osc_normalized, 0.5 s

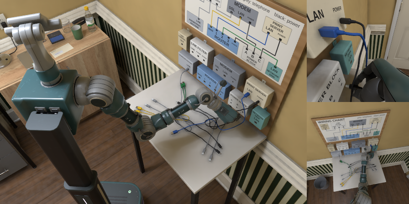R 244 -745 118, 39 -50 -77, -80 -60 -1, 0, tips 15 37 125, 16 58 126, 6 45 63, -10 43 56, -22 42 51. Base. Camera -626 -485 1248, 64 11 -76, 8 -99 -8

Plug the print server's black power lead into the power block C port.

[0.048, -0.052, 0.004, 0.090, 0.077, -0.117, 1.00, 0.000, 0.000, 0.000, 0.000, 0.001, -0.001, 0.000, 0.000, 0.000, 0.000, 0.000, 0.000, 0.000, 0.000, 0.000, 0.000, 0.000, 0.000]
